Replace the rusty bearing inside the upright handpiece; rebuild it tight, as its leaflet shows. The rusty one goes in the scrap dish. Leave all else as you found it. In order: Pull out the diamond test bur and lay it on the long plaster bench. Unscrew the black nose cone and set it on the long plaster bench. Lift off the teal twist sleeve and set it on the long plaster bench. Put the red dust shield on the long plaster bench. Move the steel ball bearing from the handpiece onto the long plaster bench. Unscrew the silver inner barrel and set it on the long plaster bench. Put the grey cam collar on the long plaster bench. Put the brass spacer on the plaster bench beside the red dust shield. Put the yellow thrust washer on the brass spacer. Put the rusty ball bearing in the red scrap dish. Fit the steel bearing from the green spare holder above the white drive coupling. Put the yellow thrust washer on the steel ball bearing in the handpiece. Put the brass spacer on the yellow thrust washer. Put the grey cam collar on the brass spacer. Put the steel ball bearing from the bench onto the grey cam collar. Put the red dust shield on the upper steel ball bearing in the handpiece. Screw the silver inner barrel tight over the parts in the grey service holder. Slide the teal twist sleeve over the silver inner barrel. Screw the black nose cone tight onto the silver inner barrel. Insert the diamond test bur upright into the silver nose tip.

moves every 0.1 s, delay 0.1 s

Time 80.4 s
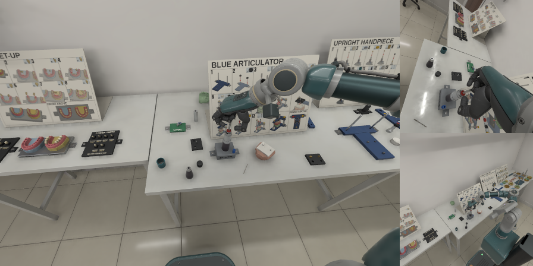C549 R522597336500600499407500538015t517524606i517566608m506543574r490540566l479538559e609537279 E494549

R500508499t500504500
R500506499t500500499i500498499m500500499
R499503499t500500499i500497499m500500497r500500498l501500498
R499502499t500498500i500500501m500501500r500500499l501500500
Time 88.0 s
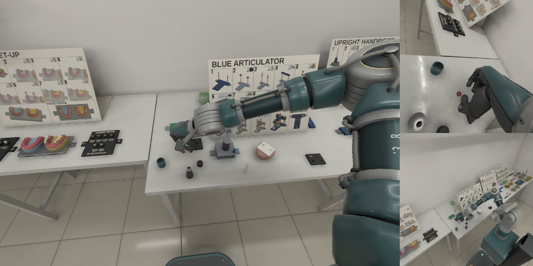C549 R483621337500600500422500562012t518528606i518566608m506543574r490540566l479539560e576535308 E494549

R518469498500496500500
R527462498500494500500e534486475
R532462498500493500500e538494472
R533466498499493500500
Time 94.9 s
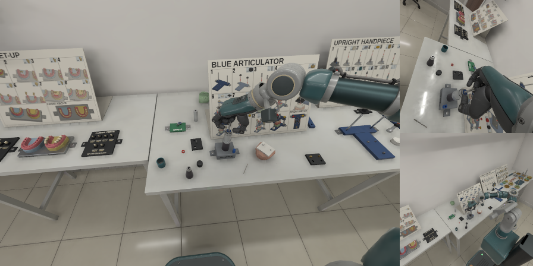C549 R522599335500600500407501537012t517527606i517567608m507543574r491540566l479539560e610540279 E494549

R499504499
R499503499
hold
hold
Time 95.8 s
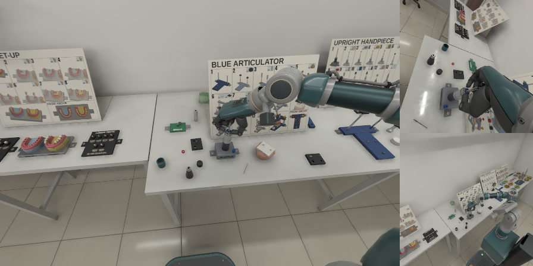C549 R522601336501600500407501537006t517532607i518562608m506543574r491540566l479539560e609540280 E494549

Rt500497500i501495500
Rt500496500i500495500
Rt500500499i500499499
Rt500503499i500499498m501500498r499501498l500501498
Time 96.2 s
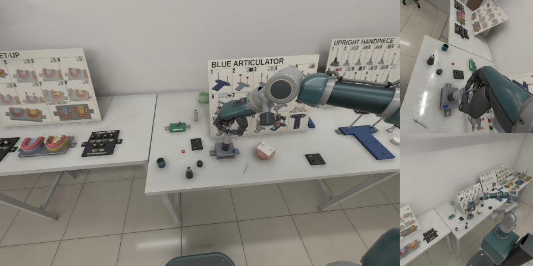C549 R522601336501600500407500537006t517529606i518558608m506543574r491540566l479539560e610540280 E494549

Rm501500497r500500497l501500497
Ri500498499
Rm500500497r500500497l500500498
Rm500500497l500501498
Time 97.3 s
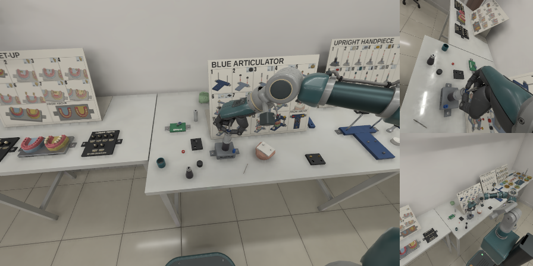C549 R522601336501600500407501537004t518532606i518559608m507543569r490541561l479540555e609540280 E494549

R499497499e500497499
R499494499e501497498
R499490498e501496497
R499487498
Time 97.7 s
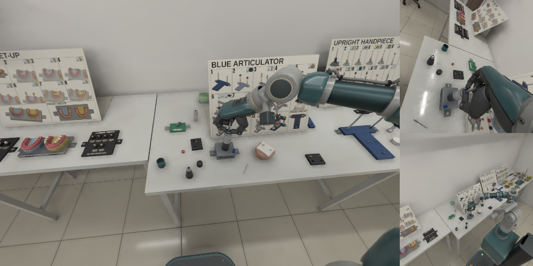C549 R522601336501600500407501537004t518532606i518559608m507543569r490541561l479540555e609540280 E494549

R499484499
R499481499
R499480499
R499481499
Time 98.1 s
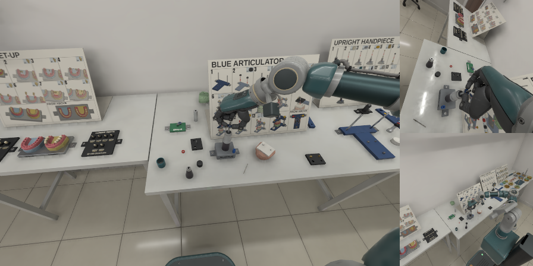C549 R522594335500600500407500537004t517532606i518559608m507543569r490541561l479540555e609537279 E494549

R499483499
R499486499
R498490497
R496495495
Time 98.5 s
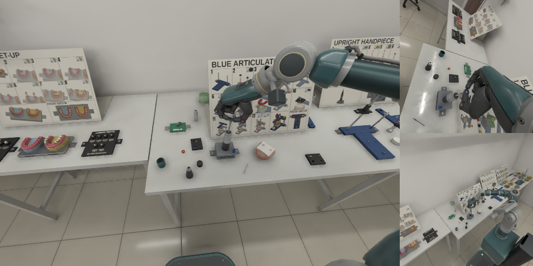C549 R522586335500600500407500537004t517532606i518559608m507543569r490541561l479540555e609536278 E494549

R495501491500499500500
R493506488500498500500
R491508483500497500500
R488510478500497500500e501500498
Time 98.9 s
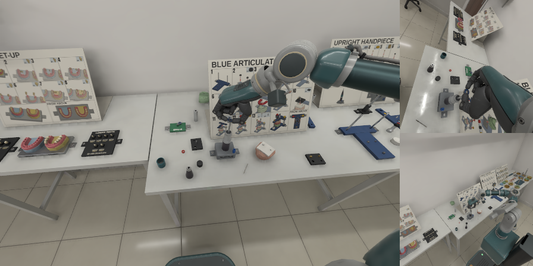C549 R520587332500600500407500536004t517532606i518559608m507543569r490541561l479540555e610536278 E494549

R487514476500496500500e502501498
R487518476500496500500e501503500
R489525480500497500500e499506503
R491531484500498500500e500508504
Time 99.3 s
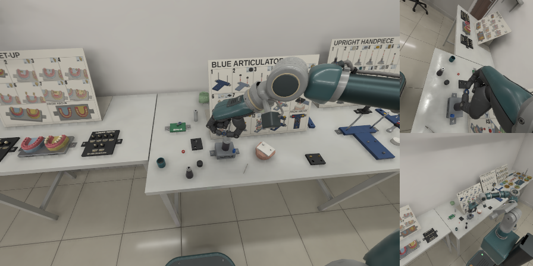C549 R516593323500600500405500531004t517532606i518559608m507543569r490541561l479540555e610536278 E494549

R491537485500498500500e498510507
R491541483500497500500e498510508
R491541483
R492537484500498501500
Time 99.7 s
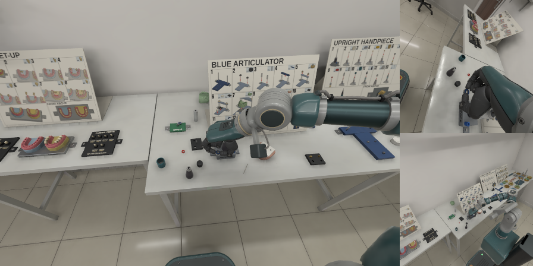C549 R512608317501600500404501527004t517532606i518559608m507543569r490541561l479540555e608540281 E494549

R494531489e498519507
R496525493500499500500e500518505
R498518496
R499514498
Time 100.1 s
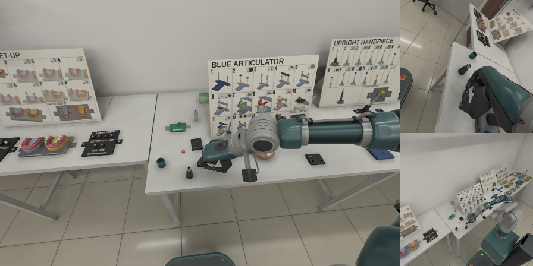C549 R510623312500600499403500525004t517532606i518559608m507543569r490541561l479540555e607546285 E494549

R499513499
R499513499
R499510499
R499507499
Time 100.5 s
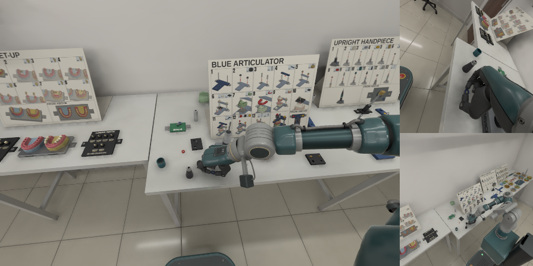C549 R510629312500600499403500525004t517532606i518559608m507543569r490541561l479540555e606549287 E494549

R499505500
R500504499t500501499
R500502499t500501500i500499500
R499501499t500499500i500501500
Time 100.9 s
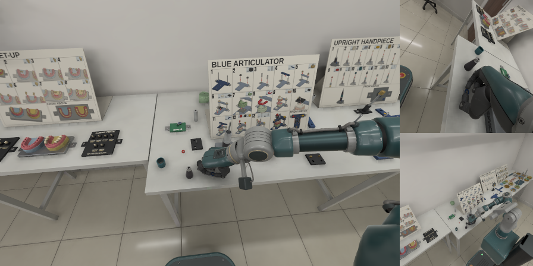C549 R510631312500600500403500525004t517532606i518559608m507543569r490541561l479540555e606550287 E494549

Rt500498500i500502500
Rt500497501i500502500
Rt500496500i499505500m500500501r500500501
Rt500495500i499507500m500500503r500500502l500500502
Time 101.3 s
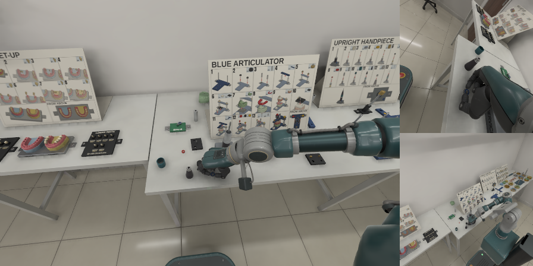C549 R510632312500600500403500525007t517530607i518561608m507543569r490541561l479540555e606551287 E494549

Rt500497500m500500504
Rm500500504r500500502
R499495499r500500502l500500502
R499489499
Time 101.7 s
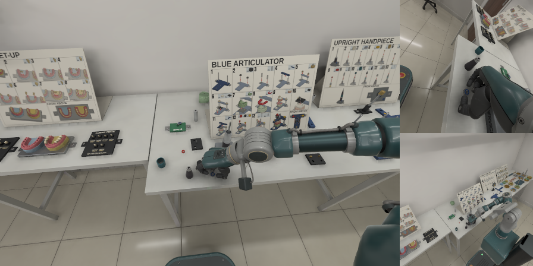C549 R510632312500600500403500525014t517526607i517567608m507543572r490541563l478540557e606551287 E494549

R499481499r500500502
R499476499l500499501
R499469499m500500501e504486492
R499465498r500499501e504484491
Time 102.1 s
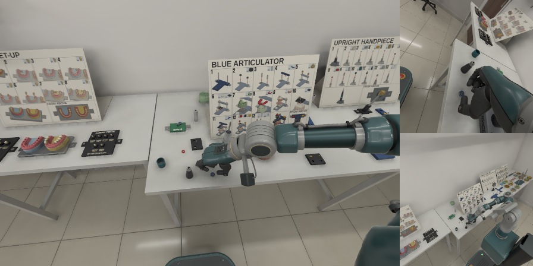C549 R510624312500600500403500525014t517526607i517567608m507543574r490541565l478540559e607548285 E494549

R499462499
R499462499
R499462499
R498463499
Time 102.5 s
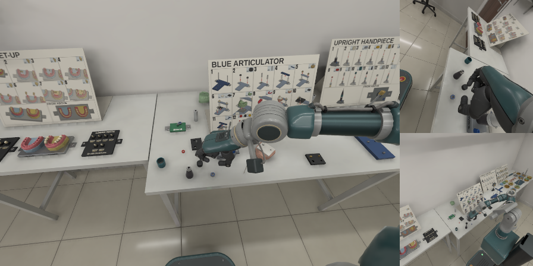C549 R510608312500600500403500525014t517526607i517567608m507543574r490540566l478539559e609542282 E494549

R498467499
R499472499e501488494
R500477501499503500500e502490494
R502482504497508501500
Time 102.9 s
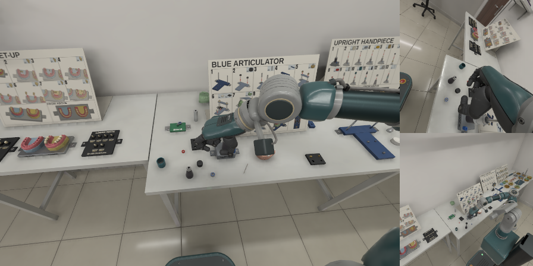C549 R510594312500600500403500525014t517526607i517567608m507543574r490540566l478539559e609537279 E494549

R504487508493516503500
R507490512490524504500
R508493514489528506500
R508496515489529507500
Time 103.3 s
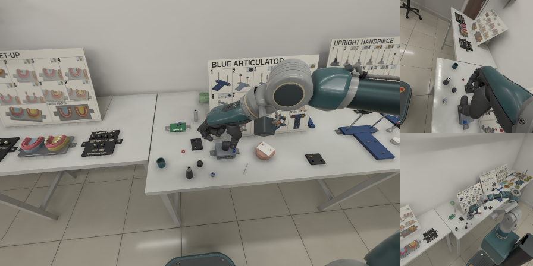C549 R511588315495599491411500546014t517526607i517567608m507543574r490540566l478539559e611536276 E494549

R508497514490529509500
R509496514491529510500e509505485
R509495513493529510500
R509494513494529511500
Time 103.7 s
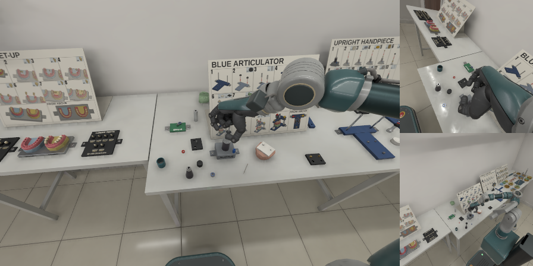C549 R515586321476595481439500579014t517526607i517567608m507543574r490540566l478539559e614539271 E494549

R508495513495529512500
R508495512496529513500
R508495512497529513500
R508495512499529513500
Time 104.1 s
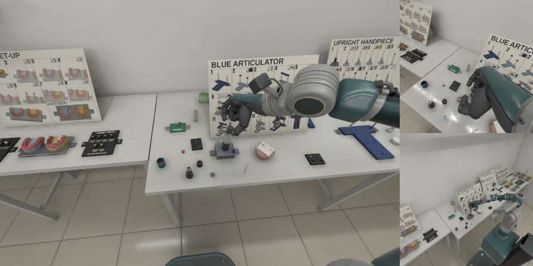C549 R518584328453588489478500598014t517526607i517567608m507543574r490540566l478539559e617542266 E494549

R508496511500529513500
R507497510501528513500
R505498508502521509500
R502498505502513505500
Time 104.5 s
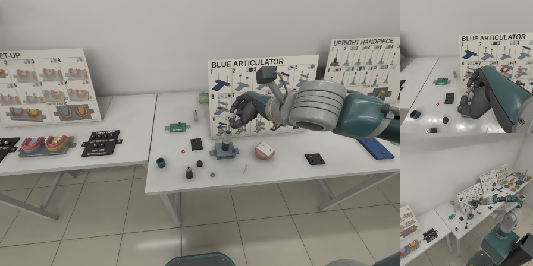C549 R521582334437577513520500598014t517526607i517567608m507543574r490540566l478539559e619546263 E494549

R500499501501507503500
hold
hold
hold
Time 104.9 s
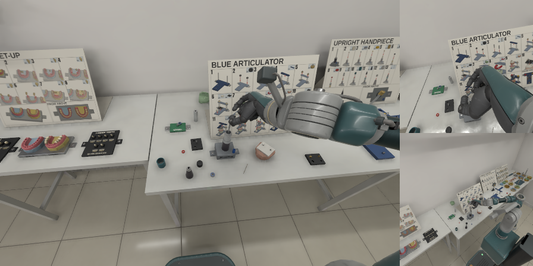C549 R522582336435573522533500595014t517526607i517567608m507543574r490540566l478539559e619546264 E494549

Rt500498503i499503505
Rt501489512i498514514
Rt499475517i497528516
Rt498468513i499532510
Rt500472505i501520503
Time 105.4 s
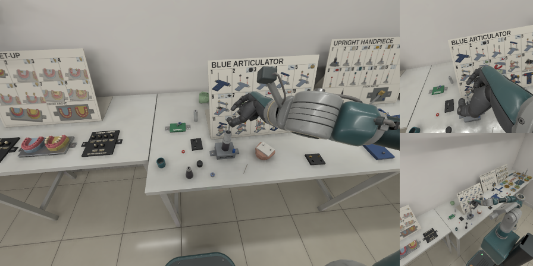C549 R522582336435573522532500595032t518516618i515582622m507543574r490540566l478539559e619546264 E494549

Rt498485500i501511499
Rt499494499
hold
hold
R500511499t500505501i500496501e501499497
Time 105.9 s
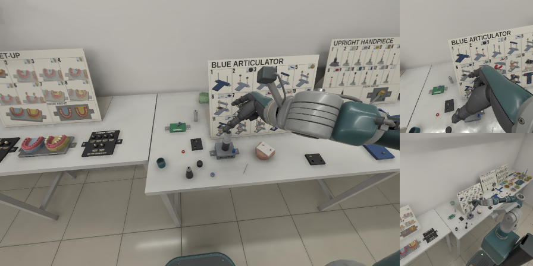C549 R522582336435573522532500595071t516488623i515606624m507543574r490540566l478539559e619546264 E494549

R500523499t500511501i500490502e502505498
R500533498t500511501i500489501e501510500
R501540497t500513500i500487500e502511500
R501539497t499511500i500488500
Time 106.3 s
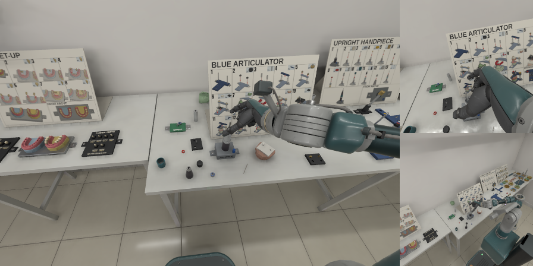C549 R522590336436573522532500595057t516498624i515597625m507543574r490540566l478539559e619548264 E494549

R501535498t499512500i500487500
R501528498t500513500i500487500
R500520498t500512500i500488500
R500513499t500510500i500489500
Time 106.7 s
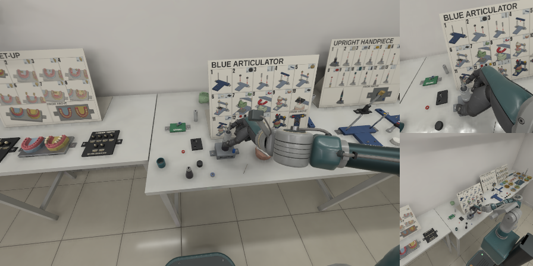C549 R523606335435573522532500595035t515512625i515581625m507543574r490540566l478539559e618552266 E494549

R500509499t500508500i500495500
Rt500501500i500496500
Rt500503500
Rt500502499i500496499m500500499l501500500
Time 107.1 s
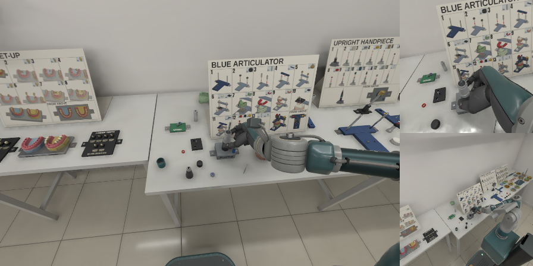C549 R524610335436573522532500595020t515522625i515571625m507543574r490540566l478539559e618553266 E494549

R499500499t500504499i500495499m500500497r500500498l501500498
Rt500501500i500499500m499500500r499500500l501500500
Rt500503500i500497500m500500499r500501499l500500499
Rt501507499i501494499m500500498r500501498l500501499
Rt502522493i503479493r500500497l500500498
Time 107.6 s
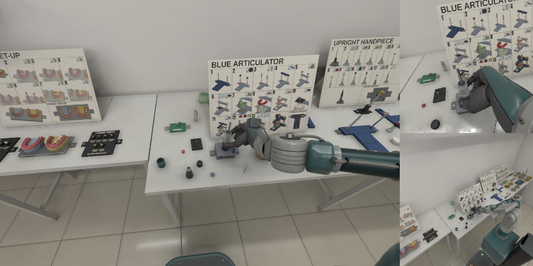C549 R524610335436573522532500595015t515525624i515568625m506543573r490540565l479539558e618553266 E494549

Rt504536484i506464483m500500497r500500497l500500497
Rt505542477i508457475m500500497r500500497l501500498
R499499499500498499500t505541478i508458476m500500497r500500497l501501498
R500499500500488499500t505542477i508456474m500500497r500500497l501501498
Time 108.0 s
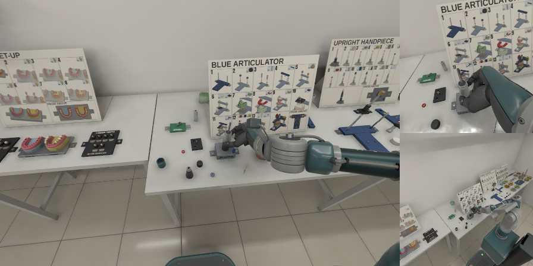C549 R523610335436574521531500595008t516531623i516566624m507543568r490540561l479540555e618553266 E494549

R501499502499478500500t505541478m500500497l500500498e506503483
R501499502500477500500t504537481i508459478m500500497r500501497l500500498
R500499502500480500500t505541477i509456474m500500497l500500498
R499499501500482500500i509456475m500501498l500501498
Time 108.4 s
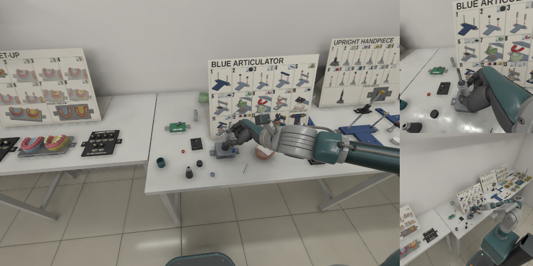C549 R524610335433574503505501600008t518531623i515566624m507543565r490541558l479540553e619553262 E494549

R499499501500483501500t502542477i509457476r499501498e498493504
R499499501500484501500m500501499l500501499
R498499501500484500500e498500507
R498499501500484499500
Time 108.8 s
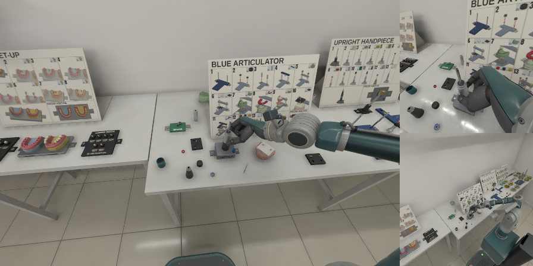C549 R524610335433573487482501598009t520530623i515565624m507544563r490542556l478541551e619550264 E494549

R498499501500482500500t500543476m500501499r500501500
R497499501500476500500
R497499501500477500500
R498499500500487500500
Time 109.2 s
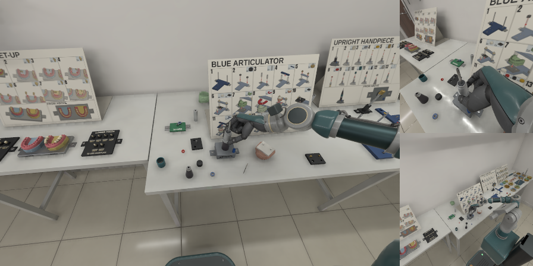C549 R524610336440574469454500589010t518530623i515565624m507545562r490542556l478541551e617552269 E494549

hold
R499499499499499500500t502542476i509457475
hold
hold
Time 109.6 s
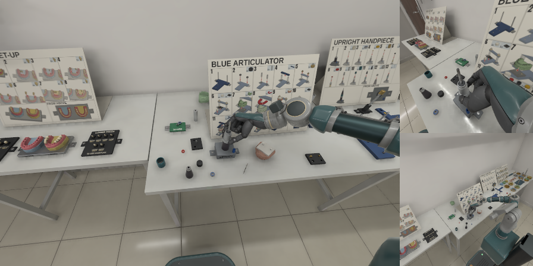C549 R524609336442573464448500585010t516531623i515565624m507545562r490543556l478541551e616553272 E494549

R499499499t501525490i505473490
R499498499501501499500t500502500i500497500
R499493498502507495500t500499500i499501500
R499488496503514492500t501499500i499502500
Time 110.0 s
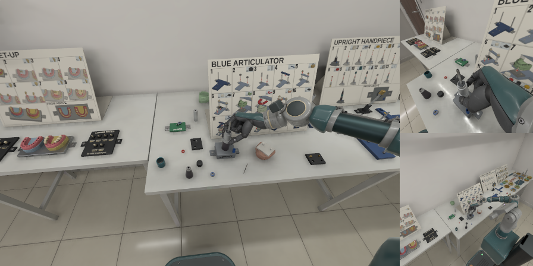C549 R524609336442574466450501586012t516529624i516566625m507545562r490543556l478541551e616553272 E494549

R498485495505517491500t501499499i500502499
R497487495504518491500i500502500
R497490496502520492500t500491500i500507500m500499504r500499502l500500502e503499493
R498492497501521493500t499491501i500506501m500498507r500498506l500499503e501506497
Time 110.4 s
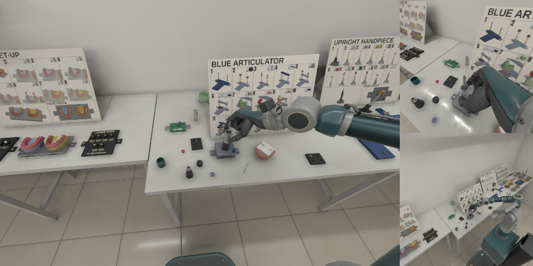C549 R523604335446583484473501596015t516527623i515569624m507545562r490543556l478541551e618548267 E494549

R499492498501521494500t499493501m500499508l501498506e501505500
R498490498501521494500i500501501m500499507r500499503e497502507
R497488497499527491500m500500505r500500502l500500503e489493522
R495484497497537488500r500500502l500500502e474477544
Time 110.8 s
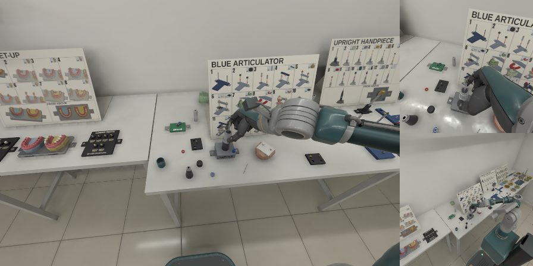C549 R523600335455589504511502599024t515519624i515574625m507543572r490540562l479539557e616549270 E494549

R494480498496545486500l500500502e457460561
R494479499493549485500r500500502e440452566
R495479500490552486500m500500501r500500502e430451558
R496479499487552487500r500500502l500500501e427452542
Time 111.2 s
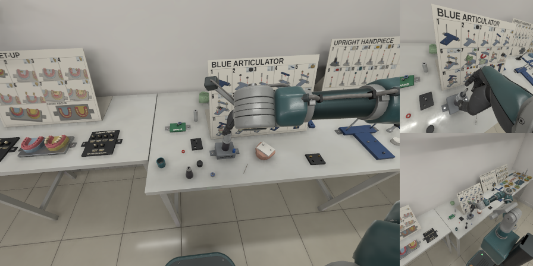C549 R523593335477596518566502575024t515519624i515574626m507543573r490540564l478539559e601536290 E494549

R496479499484548489500e434451523
R497479500483539492500e446454507
R498481500486527495500e463466499
R499489499492513498500e482484499
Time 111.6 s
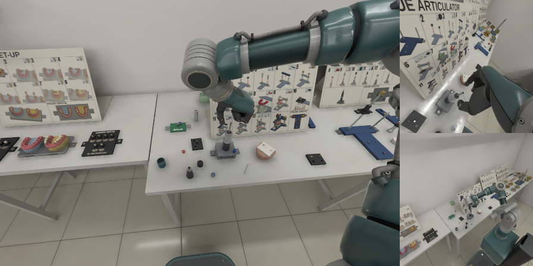C549 R523584335499600504598500521024t515519624i515574626m507543574r490540566l478539560e574515301 E494549

R499497499
hold
hold
hold
hold
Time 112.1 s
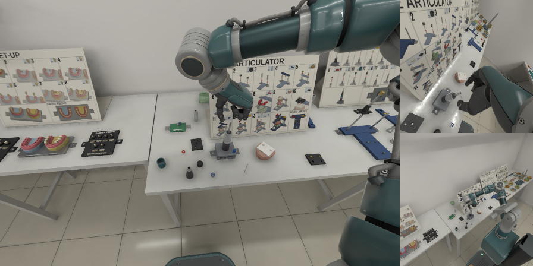C549 R523583335500600500599500514024t515519624i515574626m507543574r490540566l478539560e569511301 E494549

Rt500498501i500504501m499500503
Rt500489502i502514502m499504520
Rt500478501i504523500m498520540
Rt500473498i508525498m498549546
Rt500479497i506518497m499558531
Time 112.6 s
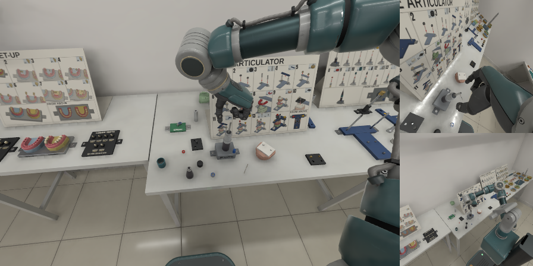C549 R523583335500600500599500515043t515509626i517587627m506546595r490540566l478539560e569511301 E494549

Ri505510498m502540512
Rm502522500
hold
hold
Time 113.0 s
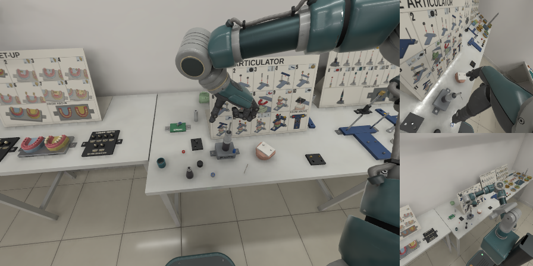C549 R523583335500600500599500515096t515488623i524605625m506604626r490540566l478539560e569511301 E494549

R499503499t500510502i500494501m500494500e498499500
R499507499t500515501i500489500m500487500e496497500
R499510499501500499500t500515501i500489500e494497500
R499512499t500511500m500488500e493498501
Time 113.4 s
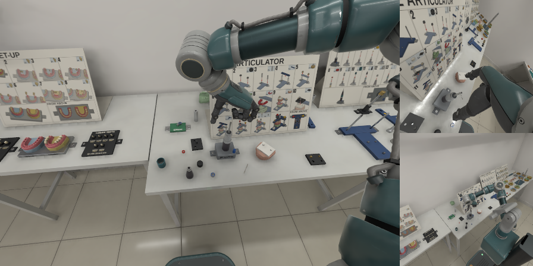C549 R523585335500600500599500514088t515496625i524598627m506600625r490540566l478539560e568511300 E494549

R499513499500500499500t500511500i500493499m500488500
R500513499500500499500t500513500i500489500m500488500
R500513499500500499500t500512500i500487500m501488500
R499512499500500499500t500510500i500487500m501488500
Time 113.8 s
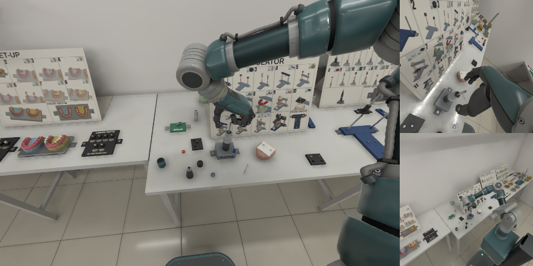C549 R523591335502600500599498514055t515513625i524585625m506583625r490540566l478539560e566512302 E494549

R498512499t500509500i500488500m500488500
R499513499501500499500t500509500i500488500m500490500
R499513499t500501500i500499500m500499500l501500500
R499513498500500499500t500508498i500496499m500496499r500500498l501500498
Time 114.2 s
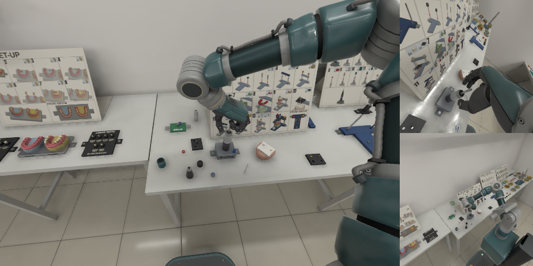C549 R523596335503600501599497514033t515523625i524571625m506570625r490540566l478539560e564514304 E494549

R499512499500500498500t500502500i500498500m500498500r500500501l501500500
R499512499t500505499i500496500m500497500r500499500
R499510499t500498501i500500501r500500501
R499507499t500502500i500499500m500499500
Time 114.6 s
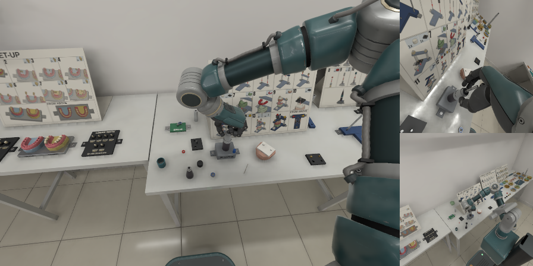C549 R523602335505600500599495514025t515528624i524567625m506567625r490540566l479539559e562517306 E494549

R499503499t501508498i500496499m500496499r500501498l500500498
Rt500499500i500499500m500500501r500500501l500499500
Rt500498500m500501500r500500501
Ri500497501m500496501l500500501
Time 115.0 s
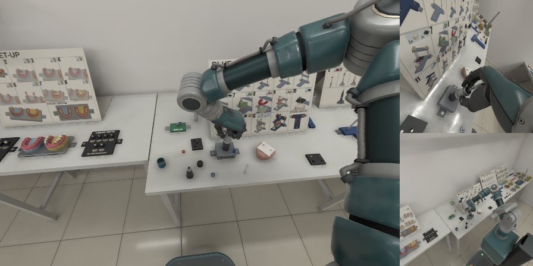C549 R523603335505600501599495514020t515530624i524565625m506565625r490541565l479539558e562517307 E494549

Rt500498501i500495500m500495500
Ri500494500m500495500
Rm500499499
Rt500506499i499496499m500496499r500500499
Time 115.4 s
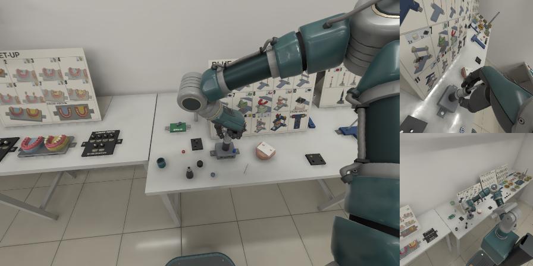C549 R523603335505600501599495514021t515526625i524563626m507563626r490540566l479539559e562517307 E494549

Rt501513496i499494497m499493497r500500497l500500497
Rt501518495i498491497m499491497l501500497
Rt501515495m499492496r500500497
Rt501509498i499493498m500493498r500500497l501501497
